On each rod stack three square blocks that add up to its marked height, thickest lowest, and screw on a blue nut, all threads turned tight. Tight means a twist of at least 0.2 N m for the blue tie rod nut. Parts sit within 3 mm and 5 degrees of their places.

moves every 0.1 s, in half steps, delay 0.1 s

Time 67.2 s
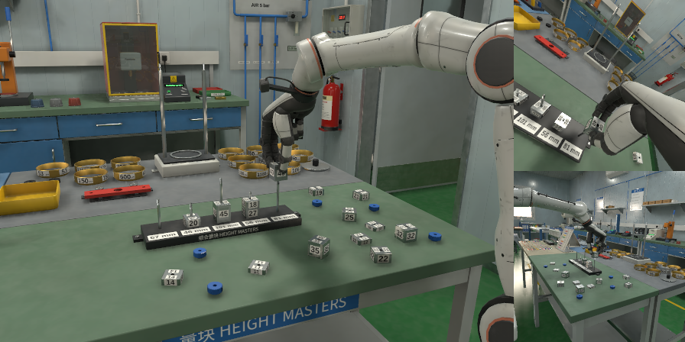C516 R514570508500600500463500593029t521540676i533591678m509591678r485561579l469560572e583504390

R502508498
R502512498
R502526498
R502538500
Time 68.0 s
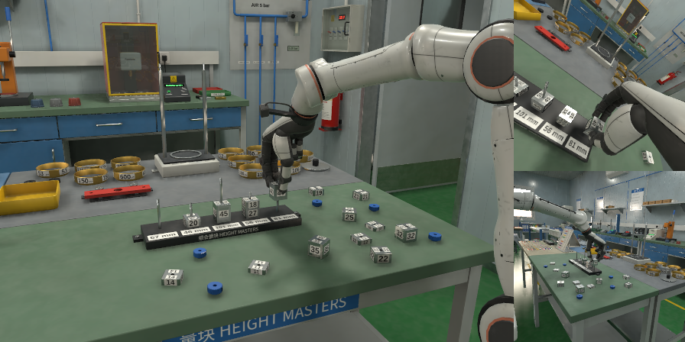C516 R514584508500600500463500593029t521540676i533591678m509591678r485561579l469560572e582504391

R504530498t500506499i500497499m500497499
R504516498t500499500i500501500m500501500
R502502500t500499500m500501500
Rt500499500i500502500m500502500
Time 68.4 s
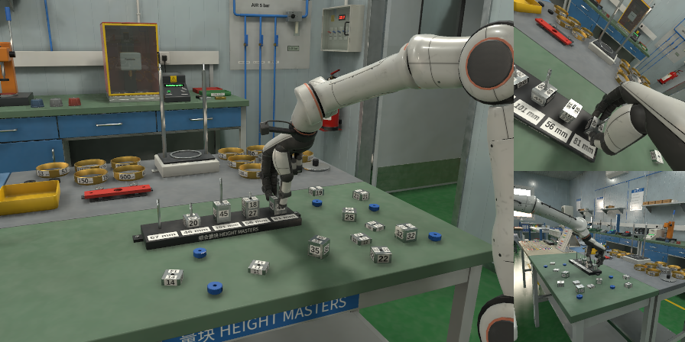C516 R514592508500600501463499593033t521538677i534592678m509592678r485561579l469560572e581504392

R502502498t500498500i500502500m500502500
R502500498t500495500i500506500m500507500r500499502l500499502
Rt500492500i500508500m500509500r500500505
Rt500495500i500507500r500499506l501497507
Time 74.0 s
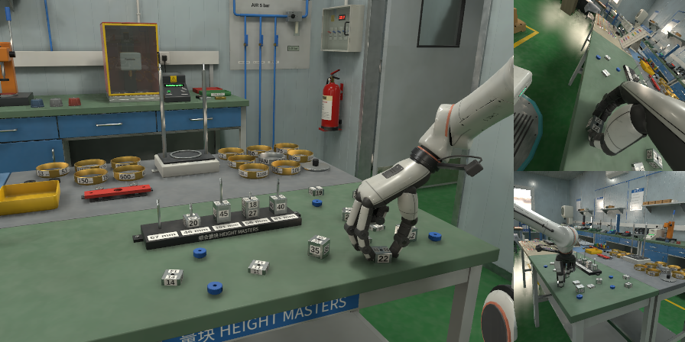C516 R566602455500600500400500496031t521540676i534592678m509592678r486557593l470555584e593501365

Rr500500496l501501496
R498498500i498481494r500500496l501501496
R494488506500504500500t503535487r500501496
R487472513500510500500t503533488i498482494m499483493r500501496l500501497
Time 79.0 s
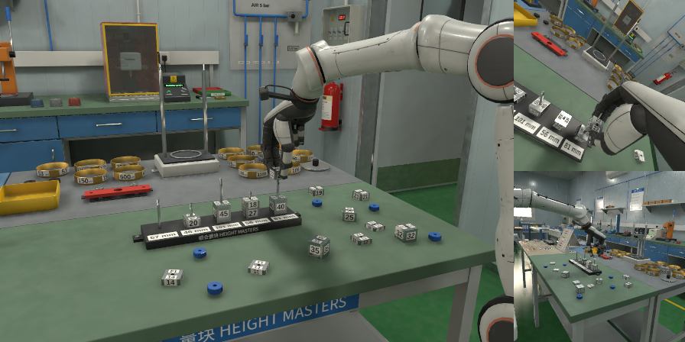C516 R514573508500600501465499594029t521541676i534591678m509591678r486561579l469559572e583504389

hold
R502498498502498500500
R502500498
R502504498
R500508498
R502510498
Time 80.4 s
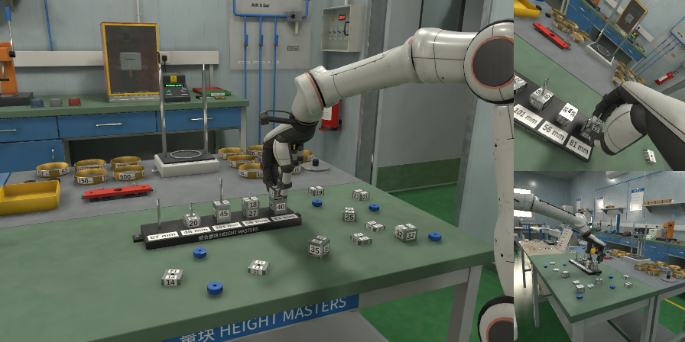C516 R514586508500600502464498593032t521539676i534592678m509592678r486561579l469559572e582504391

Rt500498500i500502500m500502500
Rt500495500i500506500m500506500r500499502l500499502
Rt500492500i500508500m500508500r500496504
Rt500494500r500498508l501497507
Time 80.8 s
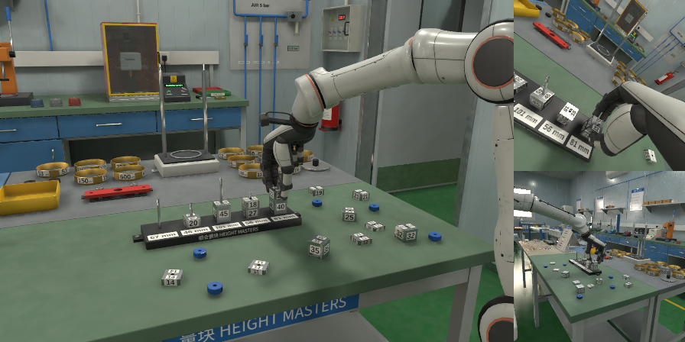C516 R514586508500600502464498593038t521537676i534596678m509596678r486560580l469559572e582504390

Rr500499506l501498505
Rr500500504l501497505
R502490500r500500503l501498504
R502480500r500500503
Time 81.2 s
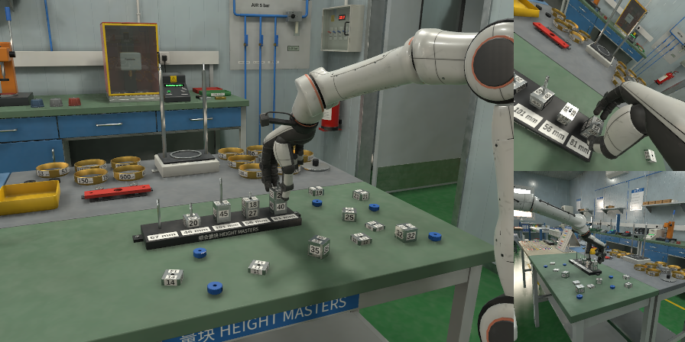C516 R514586508500600502464498593050t521531676i534602678m509602678r486558588l469556579e582504390

R510468497r500500503l501500503
R520462495r500500503
R541464493r500500503l500501502
R559474490
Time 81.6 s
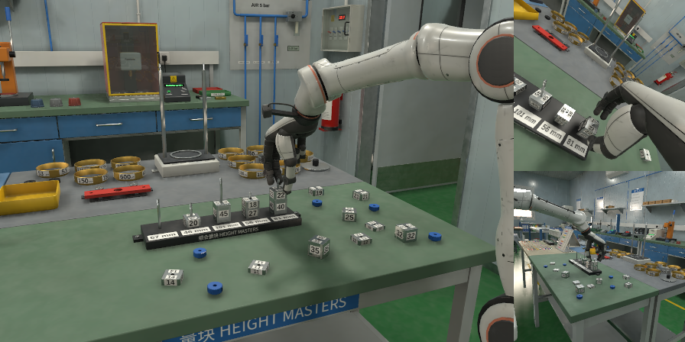C516 R517580508500600502464498593050t521531676i534602678m509602678r486557592l470555583e585503387

R577486483498502500500l500501501
R588494480
R594496475498502500500
R596498471
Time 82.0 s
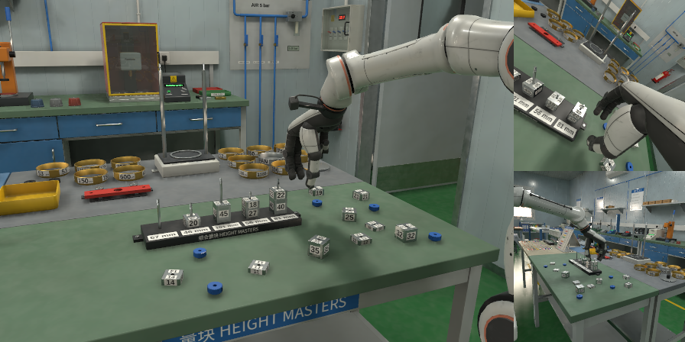C516 R534577504500600502465498594050t521531676i534602678m509602678r486558593l470555584e591501378

R601498467
R599498465498502498500
R599498459
R602498453
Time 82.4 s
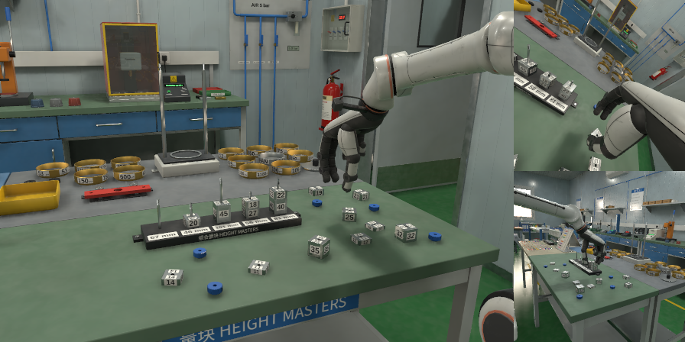C516 R553577498499600502466498594050t521531676i534602678m509602678r486558593l470556584e594501368

R600500451496502498500
R598504451
R590518450
R578534453
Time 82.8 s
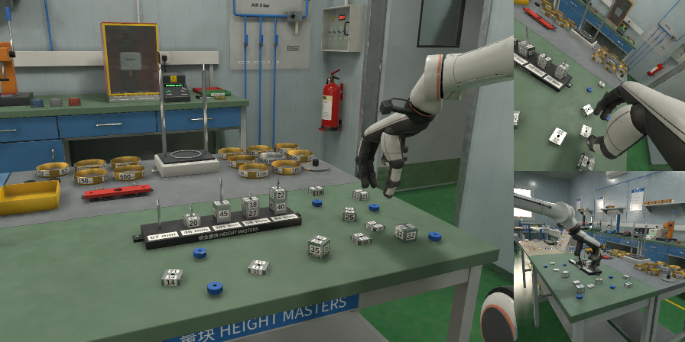C516 R574578487499600501467498594050t521530676i534602678m509602678r486558593l470556584e594503355

R555550464
R534558478498502498500
R517550489
R506534496
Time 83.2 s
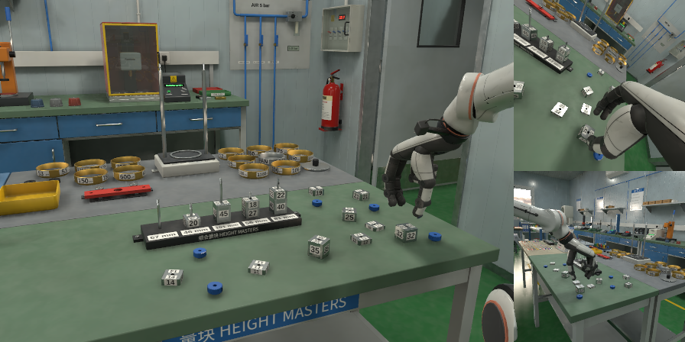C516 R587589479500600501468499595050t521530676i534602678m509602678r486558593l470556584e591504349

R500516500
hold
hold
hold
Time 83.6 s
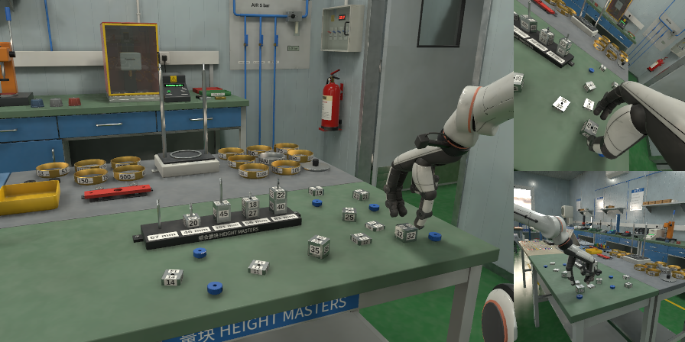C516 R587592479500600501468500595050t521530676i534602678m509602678r486558593l470556584e591504350

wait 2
R500500500
hold
R498502502
hold
R500500500
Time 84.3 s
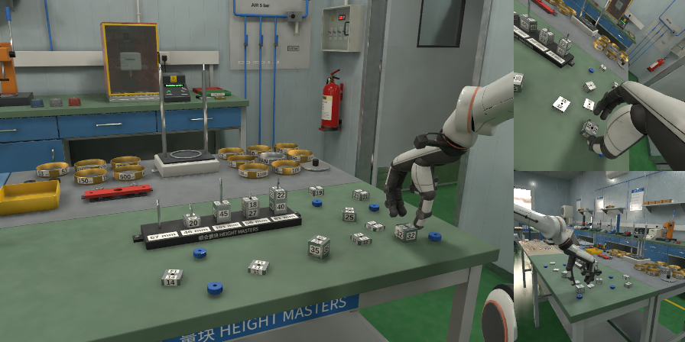C516 R587592479500600500468500595050t521530676i534602678m509602678r486558593l470556584e591504350

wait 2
R500502500
R500508498
R500514498
R500520498
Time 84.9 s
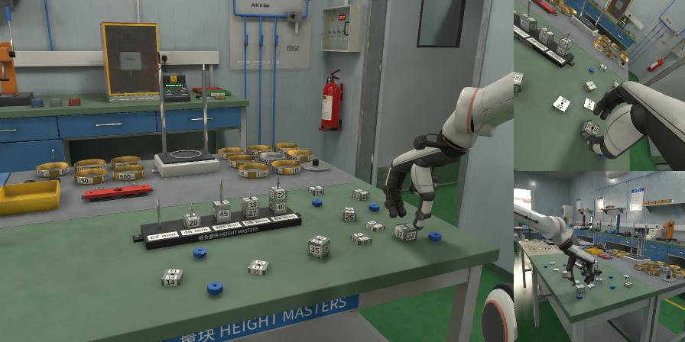C516 R587593479500600501468500595050t521530676i534602678m509602678r486558593l470556584e591504350

R500524500
R500522500500498500500t500502500i500497500m500497500
R500516500t500508500i500492500m500491500
R502510500500500500500t500512500i500488500m500488500
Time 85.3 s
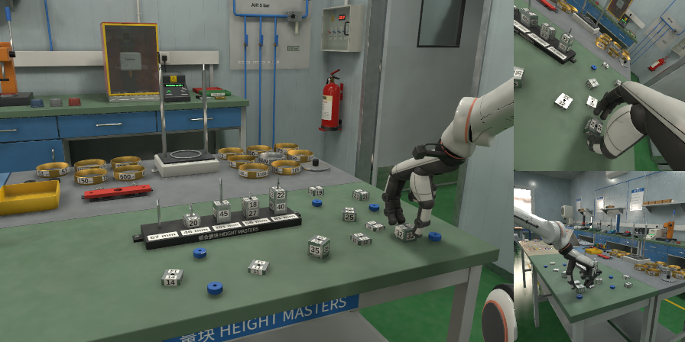C516 R587598479500600500467500594049t521531676i534601678m509602678r486558593l470556584e591503352

R500504500t500510500i500495500m500494500
Rt500503500i500495500m500496500
Rt501505498i499496499m500496498
Rt502519494i498489497m499489495r500500496l500501497
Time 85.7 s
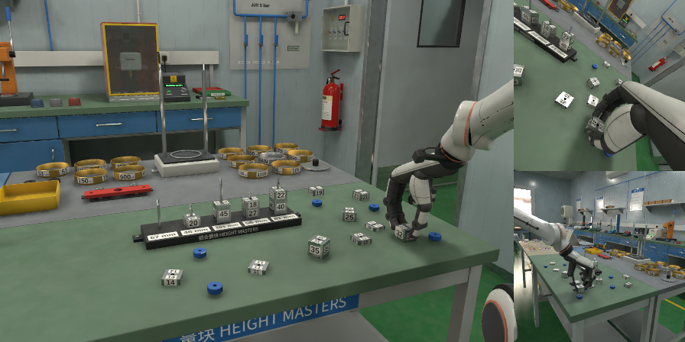C516 R587599479500600500467500594032t521539677i534592678m509592679r486558593l470556584e591503352

Rt504532489i498484495m499484493l501500496
Rt504533489i498484495m499484494r500500496l501501496
R500496500t504535488i498483494m499483493r500500496l501501496
R490488499t504534488r499500496
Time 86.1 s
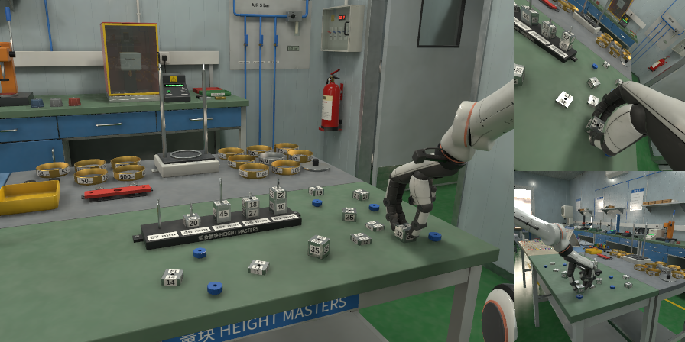C516 R587599479500600500467500594029t521541676i534591678m509591678r486558588l470557580e591503352

R476474500t503532489i498484495m499484494r499501496l500501497
R456452501t503530490i498486495m500486494r500501496l500501497
R438432500t503528491i498487496r500501496l500501497
R428422501t503526492m499487495r500501496l500501497
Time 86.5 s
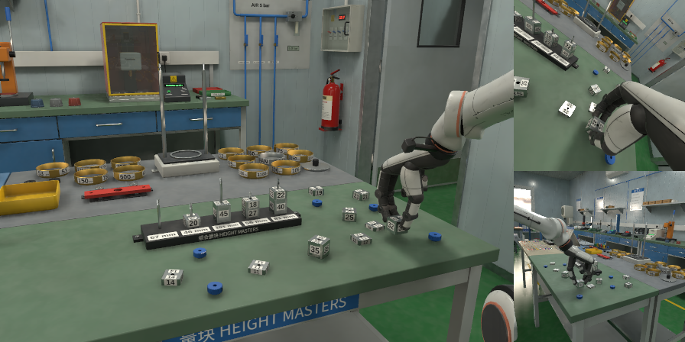C516 R578590479500600500467500594029t521541676i534591678m509591678r486558583l469558575e594504349

R424422501t502525492i498488496m499488495l500501497
R420428500t502524493i498488497r500502498
R412434502500498502500i498489497
R406452501i499488497r499502499
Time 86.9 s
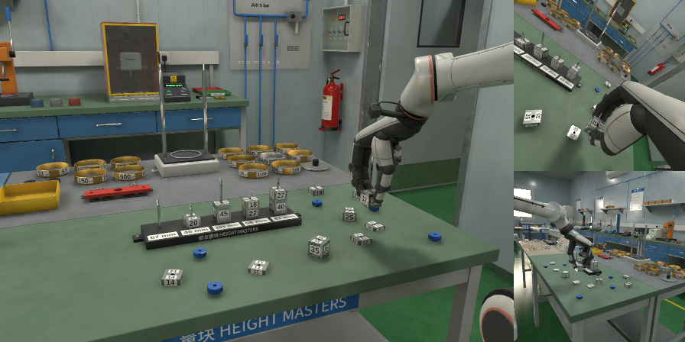C516 R560575479501600501467500594029t521541676i533591678m509591678r486560580l469559573e599504349

R400466501
R396482501500498502500
R396494501
R396500501500498502500t502522494i498489497m499489496
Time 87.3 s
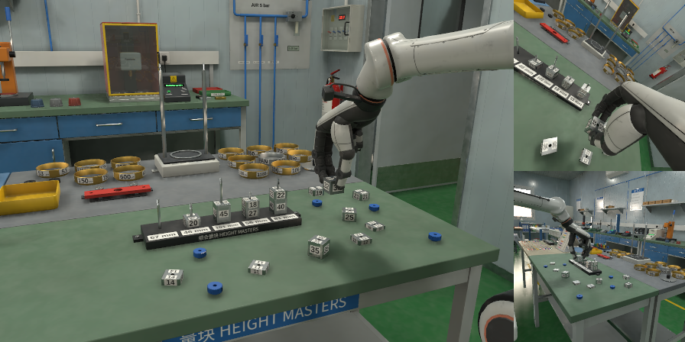C516 R537570480501600500466500594029t521540676i534591678m509591678r485561580l469559572e600502359

R398500499
R398498499500498502500i498490497
R396498501t502522494m500490496
R394498500t502521494
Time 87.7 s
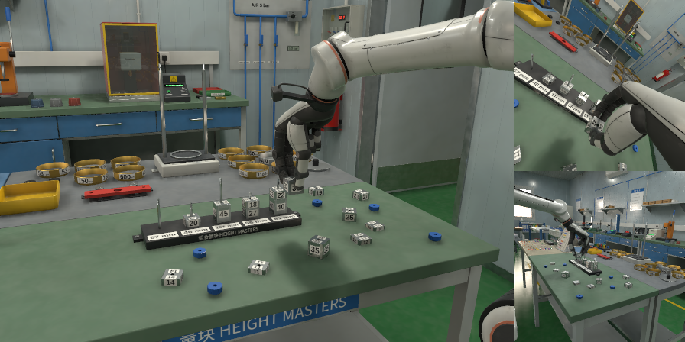C516 R514570480501600500466500594030t521540676i533591678m509591678r485561580l469559572e594501370

R396500501
R398498501
R400498501500498502500
R398498501
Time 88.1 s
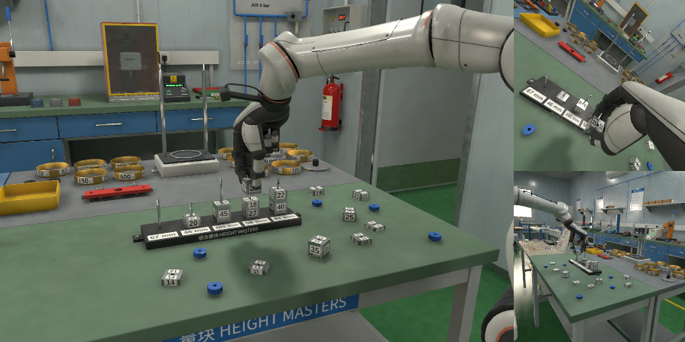C516 R494570480501600500465501594030t521540676i533591678m509591678r485561580l469559572e586502379

R398498501t502522494i499489497m499489496
R396498499
R400498499502498502500
R400498501
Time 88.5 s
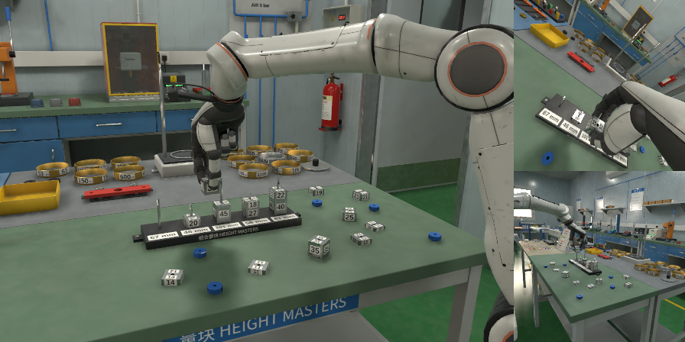C516 R468571480502600500465501593029t521540676i534591678m509591678r485561580l469559572e567507391

R400496501
R412500500
R426502499500498504500
R450504500
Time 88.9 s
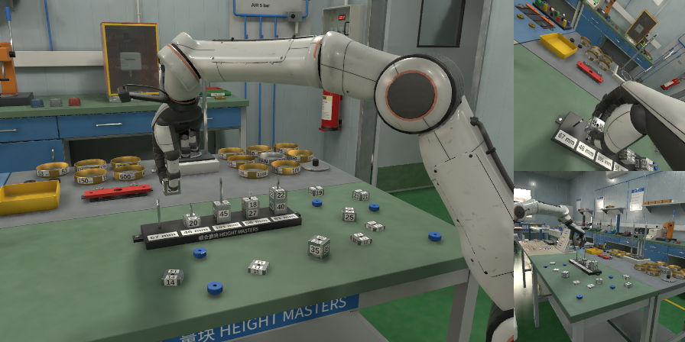C516 R448571481501600499464501593029t521540676i534591678m509591678r485561580l469559572e551516398

R472504502
R490502501
R500502500502500502500
Rt502521494i498490497m500490496
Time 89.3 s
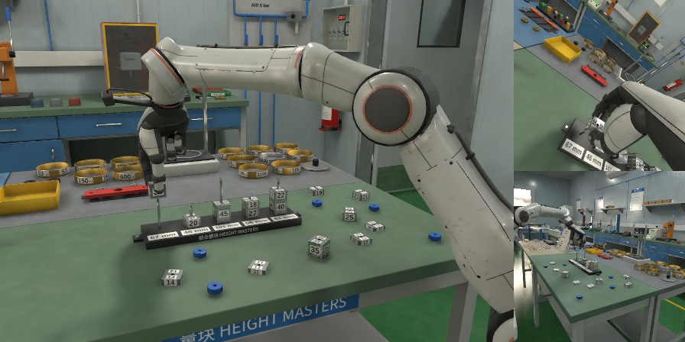C516 R444573481501600500464501593029t521540676i534591678m509591678r485561580l469559572e548519399

hold
hold
hold
hold
Rt502522494i499489497m499489496
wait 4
R504494498
hold
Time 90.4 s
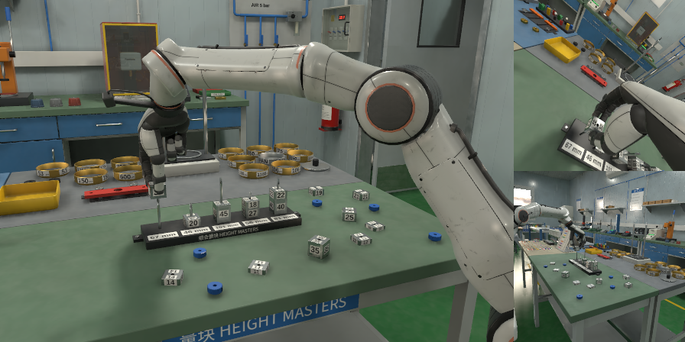C516 R444573481500600500464500593029t521540676i534591678m509591678r485561580l469559572e549518398

R504494498
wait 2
R502498498
hold
R504498500
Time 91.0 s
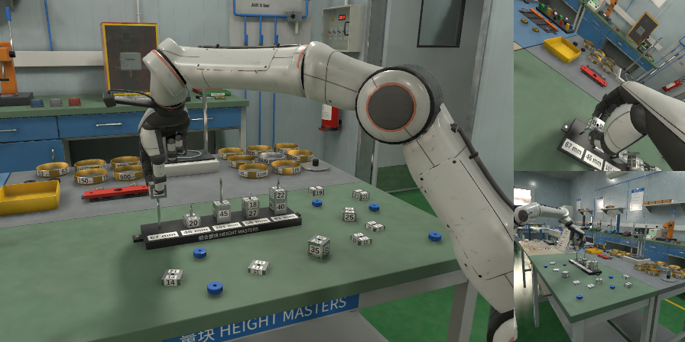C516 R444573481500600500464500593029t521540676i534591678m509591678r485561580l469559572e549518398

R504498500500498502500
Rt501521494m499490496
hold
hold
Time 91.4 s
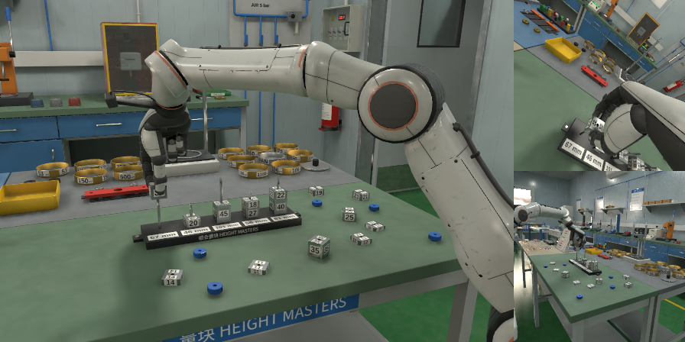C516 R444573481499600500463500593030t521540676i534591678m509591678r485561580l469559572e549518398

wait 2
R502498500502502500500
R502500500
R502502500
R502504500
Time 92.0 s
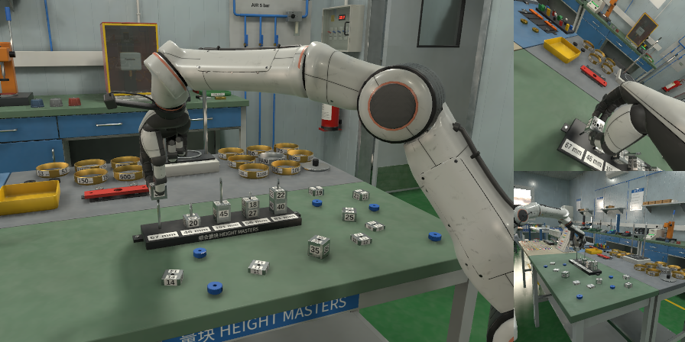C516 R444574481499600501464499593030t521540676i534591678m509591678r485561580l469559572e549518398

R502508498
R502510498
R502510498
R504516500
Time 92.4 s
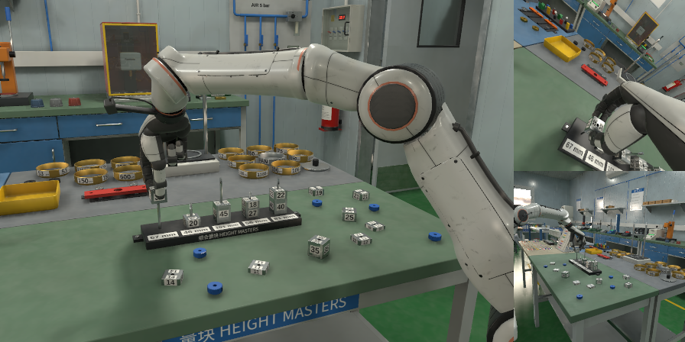C516 R444576481500600501464499593030t521540676i534591678m509591678r485561580l469559572e549518398

R504532498
R502546498
R502556498
R502554500t502516496i499492498m500492497
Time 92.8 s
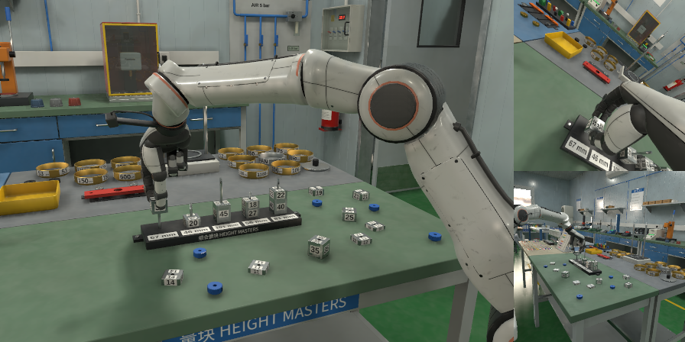C516 R444584481500600501464499593030t521540676i534591678m509591678r485561580l469559572e549518398

R502540500t501506499i500497499m500497499
R504522498t500499500i500501500m500501500
R504504498t500499500
Rt500499500i500502500m500502500
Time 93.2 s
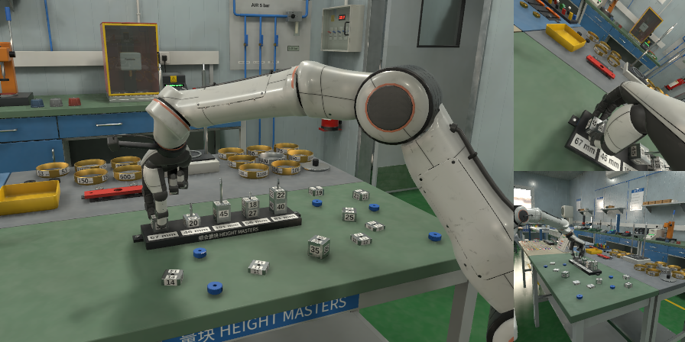C516 R444593481499600501463499593033t521539676i534592678m509593678r485561580l469559572e549518398

R502500500t500498500i500502500m500502500
Rt500495500i500507500m500507500r500499502l500499502
Rt500491500i500508500m500509500r500498506l500500504
R502498498t500494500r500498505l500498504
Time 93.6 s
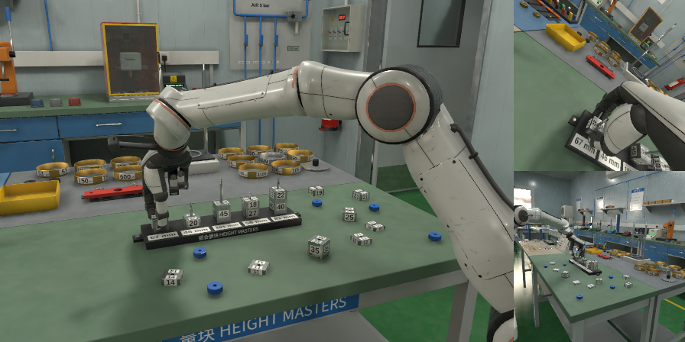C516 R444594481499600501464499593038t521536676i534596678m509596678r485560580l469559573e549518398

Rm500503500r500498509l501497508
R502496498t501500500l501498506
R504486500r500499507l500501504
R510472501r500500503l501500502
